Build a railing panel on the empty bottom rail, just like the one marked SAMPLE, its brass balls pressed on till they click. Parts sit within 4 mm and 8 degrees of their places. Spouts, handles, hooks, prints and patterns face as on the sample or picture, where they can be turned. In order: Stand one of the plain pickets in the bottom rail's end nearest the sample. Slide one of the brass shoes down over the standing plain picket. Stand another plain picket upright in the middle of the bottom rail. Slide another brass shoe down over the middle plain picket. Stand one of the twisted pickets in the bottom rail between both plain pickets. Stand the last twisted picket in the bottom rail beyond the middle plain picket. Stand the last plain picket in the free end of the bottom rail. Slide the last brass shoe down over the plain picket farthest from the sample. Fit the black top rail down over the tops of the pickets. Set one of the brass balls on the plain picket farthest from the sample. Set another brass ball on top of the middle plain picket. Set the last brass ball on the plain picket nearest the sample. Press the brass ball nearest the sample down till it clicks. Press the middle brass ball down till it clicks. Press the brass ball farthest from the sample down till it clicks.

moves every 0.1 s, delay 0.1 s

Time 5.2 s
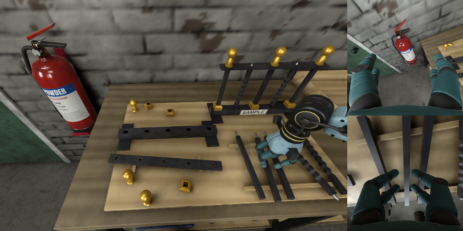C547 R582621313500600500600500490024t519480631i519520631m481520631r481480631e628549254 L385522311490551585593535490111t519566631i519434631m481434631r481566631e375561232 E497546

R500513498e498494505
R499511499e499495504
R499509499
R498506499
R497506499
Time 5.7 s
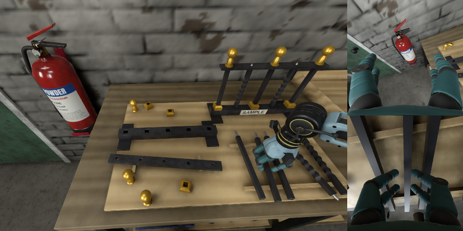C547 R582626312501600500600499491024t519480631i519520631m481520631r481480631e627547256 L385522311490551585593535490111t519566631i519434631m481434631r481566631e375562231 E497546

R497505499
R497505499
hold
hold
hold
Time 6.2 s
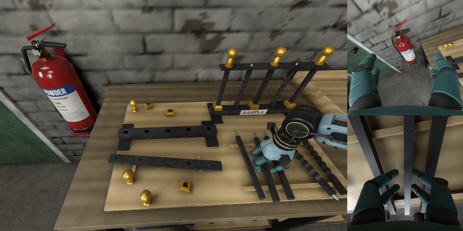C547 R581628312500600500600499491024t519480631i519520631m481520631r481480631e627546257 L385522311490551585593535490111t519566631i519434631m481434631r481566631e375562231 E497546

hold
Rt500505500i500495500m500495500r500505500
hold
Rt500506500i500495500
Rt500506500i500501500m500501500r500505500
Rt500506500i500503500r500505500
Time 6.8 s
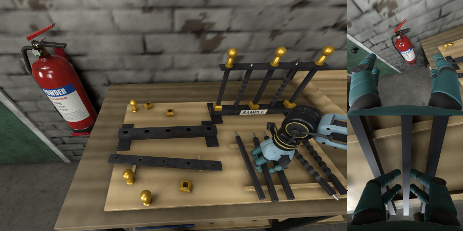C547 R581628312500600500600500491015t519485631i519516631m481516631r481484631e627546257 L385522311490551585593535490111t519566631i519434631m481434631r481566631e375562232 E497546

Rt500506500
Rt500500499r500505500
Rr500505500
Rt500498500
Rt500506498i500491497m500492497r500507497
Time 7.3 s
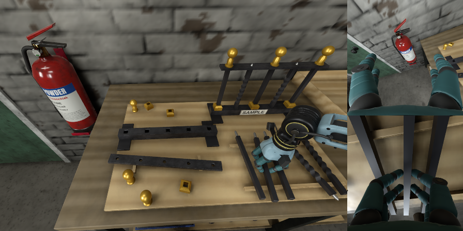C547 R581628312500600500600500491015t519489631i519520631m481519631r481490631e627546257 L385522311490551585593535490111t519566631i519434631m481434631r481566631e375562231 E497546

Rt500517493i500476490m500476490r500521488
Rt500524487i500464480m500464480r500532477
Rt500524485i500463477m500462476r500535473
Rm500463477r500534474
Rt500523486
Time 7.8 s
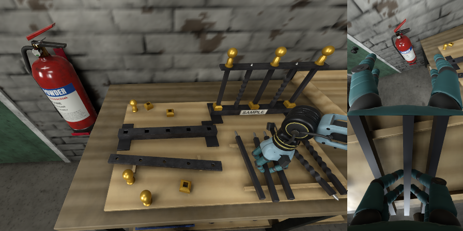C547 R581628312500600500600500491008t519493629i519517630m481516630r481492630e627546257 L385522311490551585593535490111t519566631i519434631m481434631r481566631e375562231 E497546

hold
hold
R500491499
R500481498
R497468493
R493458486
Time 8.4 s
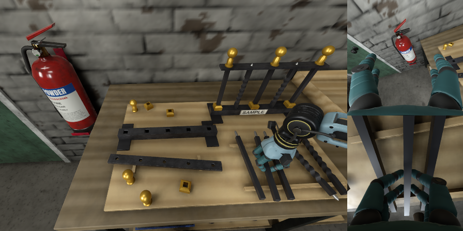C547 R581625312500600500600500491008t519493629i519517630m481516630r481492630e627546256 L385522311490551585593535490111t519566631i519434631m481434631r481566631e375562231 E497546

R484448478500501500500
R478443474501504501500
R478452477503517505500
R483465484505532511500
R488477491505544516500
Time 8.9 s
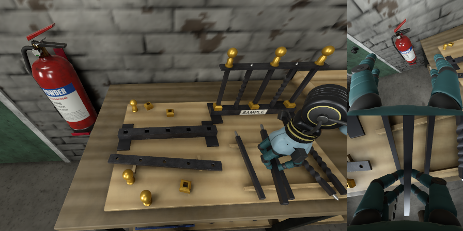C547 R574604304496600504597505476008t519493629i519517630m481516630r481492630e630552247 L385522311490551585593535490111t519566631i519434631m481434631r481566631e376562232 E497546

R491483495505549520500
R491485497503549523500e498545469
R491485498502548525500
R490485499499546527500
R489485501497544529500
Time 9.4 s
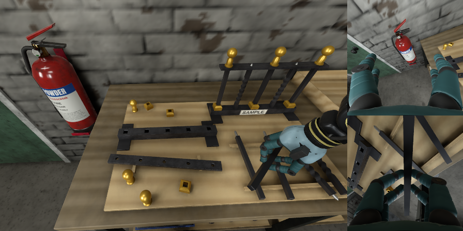C547 R569598304472594520554532422008t519493629i519517630m481516630r481492630e628570235 L385522311490551585593535490111t519566631i519434631m481434631r481566631e375562232 E497546

R489486503495542531500
R489486504493540533500
R489486506490538535500t500522487m500463476r500533476e485530479
R488486508487536537500
R487487510484533538500
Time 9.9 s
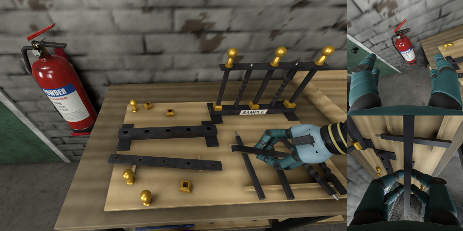C547 R564593306449579533493534406008t519493629i519517630m481516630r481492630e623582227 L385522311490551585593535490111t519566631i519434631m481434631r481566631e375561232 E497546

R487487512482530539500
R487488515480527539500
R487488518477524540500
R486489520473520540500
R486490522470517540500
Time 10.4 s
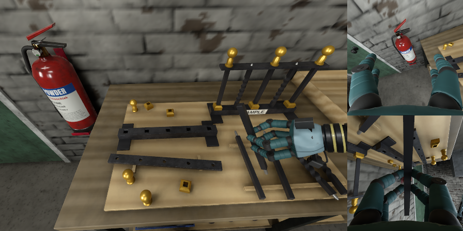C547 R557587313424551540446485417008t519493629i519517630m481516630r481492630e618591225 L385522311490551585593535490111t519566631i519434631m481434631r481566631e375561232 E497546

R485491525467514539500
R485492527464511538500
R485493529461507537500
R486495530458504535500
R487497532455502532500
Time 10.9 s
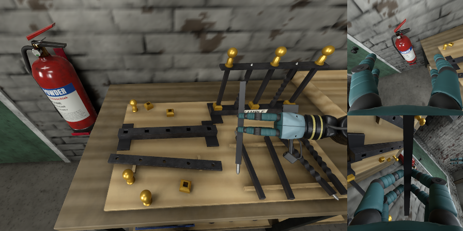C547 R551583323410527534458428445008t519493629i519517630m481516630r481492630e619590232 L385522311490551585593535490111t519566631i519434631m481434631r481566631e375561232 E497546

R487499532452499529500e499495545
R488501532450497525500e494499547
R488502531448495522500e488503547
R489504530447494519500
R489506529446493516500
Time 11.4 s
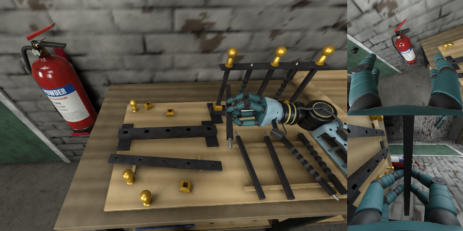C547 R545584337402507518496401516008t519493629i519517630m481516630r481492630e617590254 L385522311490551585593535490111t519566631i519434631m481434631r481566631e375562231 E497546

R491508526444492513500
R492510523443492511500
R493512520443492508500
R494513517443492505500
R496514513445492502500
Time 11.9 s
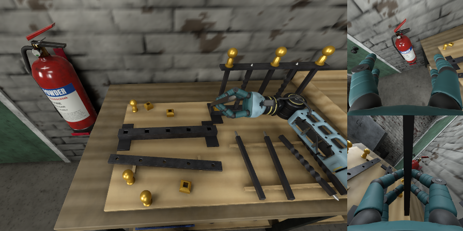C547 R542588347400499504504443582008t519493629i519517630m481516630r481492630e610589269 L385522311490551585593535490111t519566631i519434631m481434631r481566631e375562231 E497546

R497515509449493500500
R498513504458494499500e495487519
R499510501467495499500e502477516
R501506500480498499500i500463476e506478511
Re505485506
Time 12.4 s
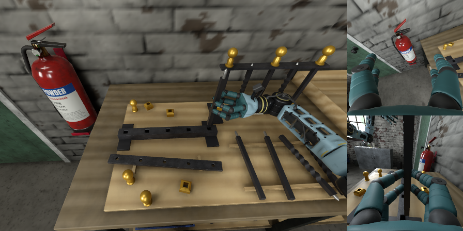C547 R540594349400499495495497600008t519493629i519517630m481516630r481492630e608583277 L385522311490551585593535490111t519566631i519434631m481434631r481566631e375562231 E497546

hold
hold
hold
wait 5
R501502497
R501505496500500499500
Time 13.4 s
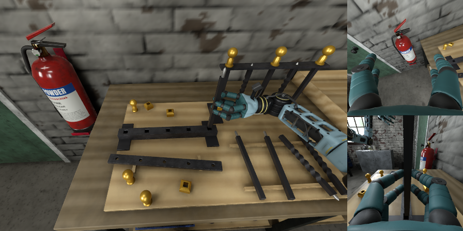C547 R541594350400500496496500600008t519493629i519517630m481516630r481492630e609582277 L385522311490551585593535490111t519566631i519434631m481434631r481566631e375561231 E497546

R501507496
R501507497
R501507498
R501506498
R500504498
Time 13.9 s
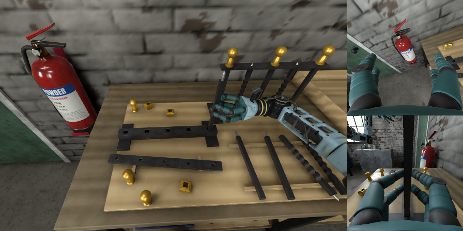C547 R541597349400501496496500600008t519493629i519517630m481516630r481492630e609582277 L385522311490551585593535490111t519566631i519434631m481434631r481566631e375561231 E497546

Rm500462475r500532477
R500500498
hold
hold
R500504498t500519490i500467480m500466479r500528482
R500509498t500517491i500470483m500469482r500525485
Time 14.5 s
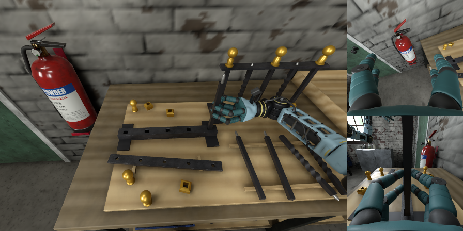C547 R541598349400501496496499600008t518492630i519516630m481516630r481492630e609583277 L385522310490551585593535490111t519566631i519434631m481434631r481566631e375561231 E497546

R500514498t500515493i500472485m500471484r500523487
R500514499t500514493i500474486m500473485r500521488
R501510499t500514494i500475488m500474487r500520490
R500505498t500513494i500476489m500475488r500519490
Ri500477489m500476488
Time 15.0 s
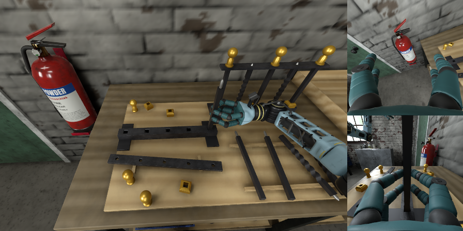C547 R541603349400500496496499600008t518492630i519516630m481516630r481492631e607584277 L385522311490551585593535490111t519566631i519434631m481434631r481566631e375561231 E497546

Ri500478489
Rt500513494m500477489r500519490
hold
R501500498t500506498i500489496m500488496r500510496
Rt501500500i500499500m500499500r500500499
Rt500498500i500502500m500502500r500498500
R500500499t500496500i500504500m500504500r500496500
Rt500487500i500510500m500510500r500486500
Rt500473500i500524500m500525499r500474500
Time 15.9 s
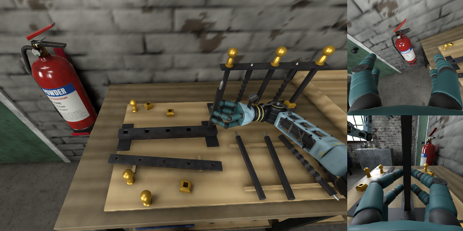C547 R541604349400500496496500600015t518488631i519520631m481520631r481489631e607585278 L385522311490551585593535490111t519566631i519434631m481434631r481566631e375561231 E497546

R505499499i500520500m500520500r500476500
R514498499i500511500m500511500
R522497500504500499500t500495500m500501500
R526496500510499498500
R526493500521499496500m500499500
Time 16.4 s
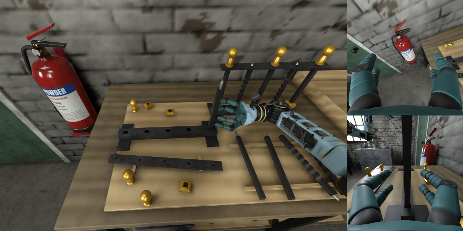C547 R545603349400501496496498600059t519463631i519538631m481538631r481464631e608584277 L385522311490551585593535490111t519566631i519434631m481434631r481566631e375561231 E497546

R524487499533498493500
R522479499544497490500
R518472497550496488500
R515464497552495487500
R511459497552494486500
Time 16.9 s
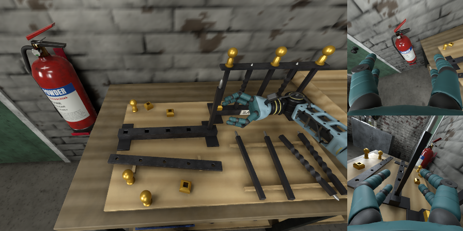C547 R554597349401515497489449585059t519463631i519538631m481538631r481463631e614578274 L385522311490551585593535490111t519566631i519434631m481434631r481566631e375561231 E497546

R506454497551492485500
R502451498551491483500
R497449498550490482500
R494449499549489482500
R490451500548488481500
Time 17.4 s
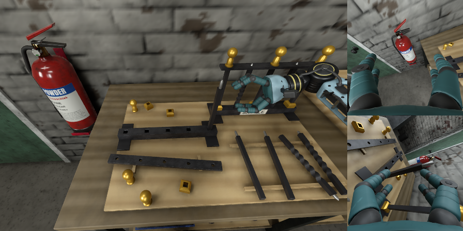C547 R556578349408538505465411529059t519463631i519538631m481538631r481463631e619569271 L385522311490551585593535490111t519566631i519434631m481434631r481566631e375561231 E497546

R486453501547486479500
R482456503545485478500
R478460504544484477500
R475466506543482475500
R473472507542481474500
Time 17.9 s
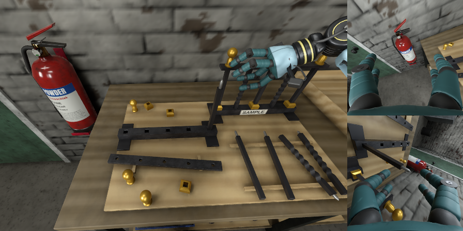C547 R550561351420558518440429463059t519463631i519538631m481538631r481463631e617562277 L385522311490551585593535490111t519566631i519434631m481434631r481566631e375561231 E497546

R471479509540480472500
R468486511538478472500
R466494513536477470500
R464502515535476469500
R463511517533474468500
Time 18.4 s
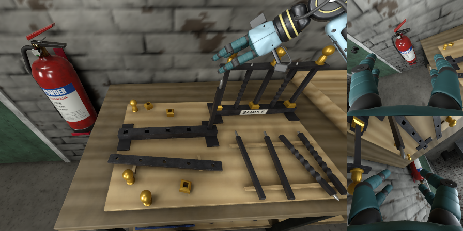C547 R539555355437571531440481422059t519463631i519538631m481538631r481463631e610558285 L385522311490551585593535490111t519566631i519434631m481434631r481566631e375561231 E497546

R462520518531473467500
R462529519529471466500
R462537520527470465500
R463544521525469464500
R463550522523468463500
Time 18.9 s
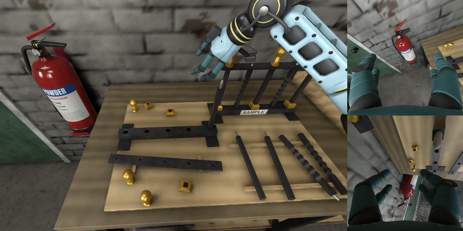C547 R522565364461580545486543411059t519463631i519538631m481538631r481463631e595555296 L385522311490551585593535490111t519566631i519434631m481434631r481566631e376561231 E497546

R465556522521467462500
R466561522519465462500
R469565521517464462500
R471567519516463462500
R475567517514462462500
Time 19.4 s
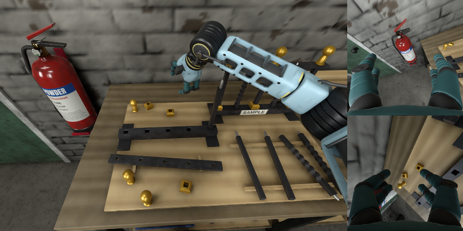C547 R508588374481582554553555435059t519463631i519538631m481538631r481463631e580557303 L385522311490551585593535490111t519566631i519434631m481434631r481566631e376561231 E497546

R478566515513461462500
R483562513511461462500
R488556510509461464500
R493546506507465469500
R497534503505472475500
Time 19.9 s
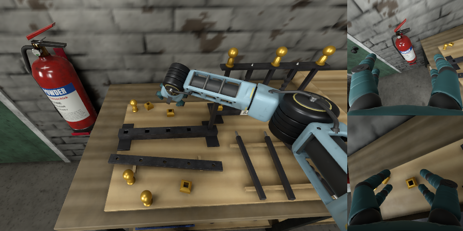C547 R500613381493580560597519486059t519463631i519538631m481538631r481463631e566562304 L385522310490551585593535490111t519566631i519434631m481434631r481566631e376561231 E497546

R499522500503481484500
R501511499502490491500
hold
hold
hold
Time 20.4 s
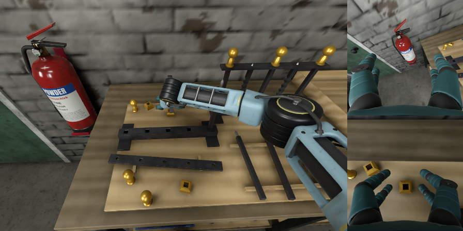C547 R499620381495579562600500507059t519463631i519538631m481538631r481463631e564563304 L385522310490551585593535490111t519566631i519434631m481434631r481566631e376561231 E497546

hold
hold
hold
R502500499
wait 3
R501507500t500506500i500494500m500494500r500506500
R501514500500499500500t500512500i500488500m500488500r500512500
R501520500t500512500i500488500m500488500r500512500
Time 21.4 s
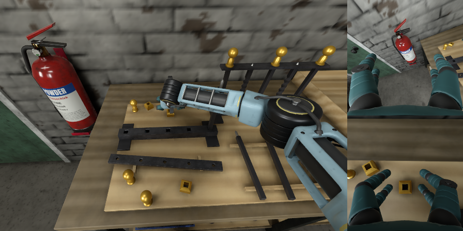C547 R500622382495579562600500507050t519468631i519534631m481534631r481467631e564564304 L385522311490551585593535490111t519566631i519434631m481434631r481566631e376561231 E497546

R501519500t500512500i500488500m500488500r500512500
R501513499t500502499i500497499m500496499r500503499
R501507499t500506498i500491498m500491498r500508498
Rt500501500i500498500m500498500r500501500
Rt500505500i500494499m500493499r500506499
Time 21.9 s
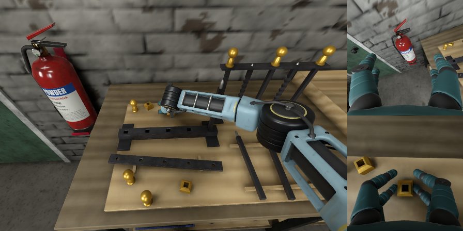C547 R500627382495579561600500508028t519478630i519523630m481524631r481477630e563566304 L385522311490551585593535490111t519566631i519434631m481434631r481566631e376561231 E497546

Rt500506499i500491498m500489498r500511498
Rt500507498i500489497m500487496r500514496
Rm500487496
Ri500496498
Rt500495502i500508503m500497500r500503500
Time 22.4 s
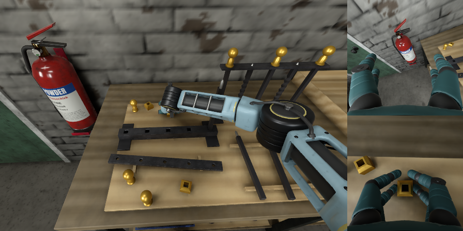C547 R500627382495579561600500508009t519486629i519511628m481523631r481477631e563566304 L385522311490551585593535490111t519566631i519434631m481434631r481566631e376561231 E497546

hold
Ri500508503m500496500r500504500
Rm500495500r500505500
R501496499m500494499r500506500
R501488499m500494499r500507500
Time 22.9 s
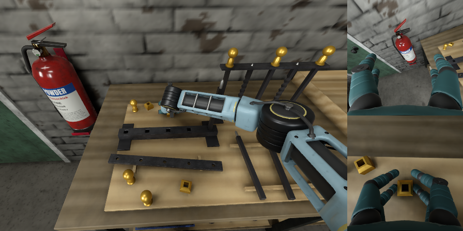C547 R500627382495579561600500508023t519481631i519520631m481523632r481477632e563566304 L385522311490551585593535490111t519566631i519434631m481434631r481566631e376561231 E497546

R501478498499501498500m500493499
R501467497496503494500m500492499r500508499
R502455493493502490500r500508498
R504442488489499489500m500491498r500509497
R508433483488494491500
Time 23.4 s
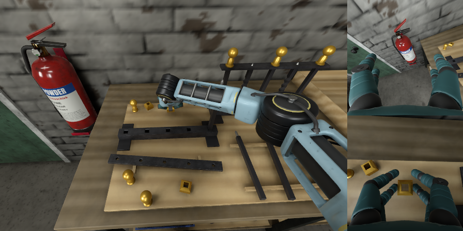C547 R500616381502582558600494506023t519480631i519520631m481523632r481477633e561561304 L385522310490551585593535490111t519566631i519434631m481434631r481566631e376561231 E497546

R514429478487488494500m500490497r500510497
R521429475488482497500r500510497
R528431473488478500500m500489496r500511496
R532433471490474502500m500489496
R536435470492470504500m500488496
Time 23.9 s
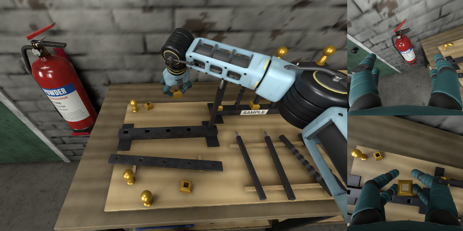C547 R508586371495591542594491531023t519480631i519520631m481523632r481477632e573546304 L385522310490551585593535490111t519566631i519434631m481434631r481566631e376561231 E497546

R540438470493466505500r500512496
R544441469495463507500m500487496
R546445470497459508500r500513496
R546452471499457510500
R544460474501455511500m500486495r500514495
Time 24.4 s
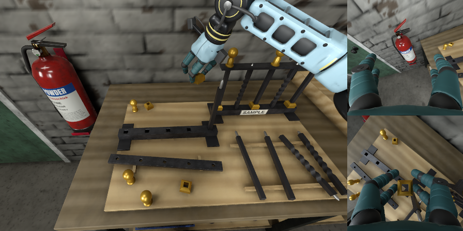C547 R523563359468591527566501575023t519480631i519520631m481523632r481477632e594542296 L385522311490551585593535490111t519566631i519434631m481434631r481566631e376561231 E497546

R540470478502454513500
R534480482504455513500m500485495r500515495
R528491487505456514500
R520499491505463513500m500484495r500516495
R514506494504472510500
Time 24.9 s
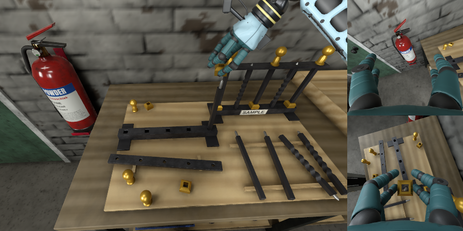C547 R536555351443582504511503599023t519480631i519520631m481522631r481478631e602547292 L385522311490551585593535490111t519566631i519434631m481434631r481566631e375561231 E497546

R507507496503482507500
R504505497m500483494r500517494
hold
Rm500482494r500518494
hold
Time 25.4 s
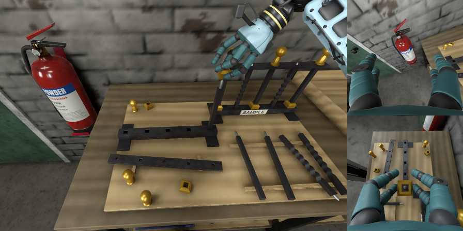C547 R537557350438578496495501600023t519480631i519520631m481522631r481478631e602550292 L385522311490551585593535490111t519566631i519434631m481434631r481566631e375561231 E497546

Rm500481494r500519494
R500500499
R500504498499500498500
R500508498499501497500m500480493r500520493
R500511498499501497500
R500512498m500479493r500521493
R501514499500500499500
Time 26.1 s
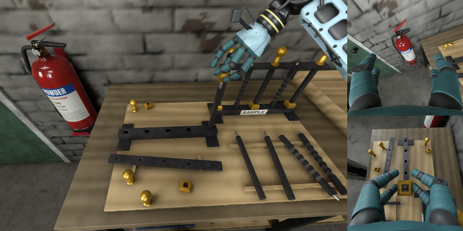C547 R537561350440580496496502600023t519480631i519520631m481522631r481478631e602551292 L385522311490551585593535490111t519566631i519434631m481434631r481566631e376561231 E497546

R501516499
R501517499m500478492r500522492
R501518498
R501515498m500477492
R501512498r500523492
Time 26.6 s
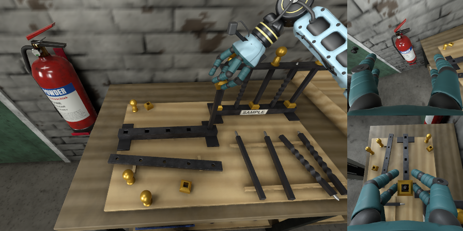C547 R537568350441580496495502600023t519480631i519520631m481522632r481478631e604554291 L385522311490551585593535490111t519566631i519434631m481434631r481566631e375561231 E497546

R501507499m500477491
Rm500476491r500524492
R501501499r500524491
hold
Rm500475490
Rr500525490
